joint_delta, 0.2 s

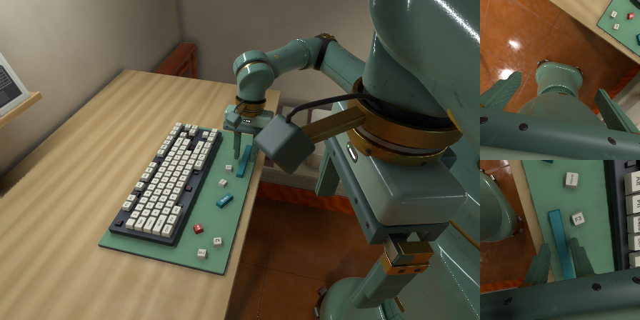R joints 103 82 -71 130 -116 106 -59, 463 -320 36, 6 17 -98, 96 -30 1, 31. L joints 158 25 -83 104 -91 130 -140, 412 76 292, 0 0 -100, 0 -100 0, 110. Torso joints 84. Base. Camera 533 227 537, -8 -72 -69, -100 8 3

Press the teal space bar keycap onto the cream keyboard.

B500500500
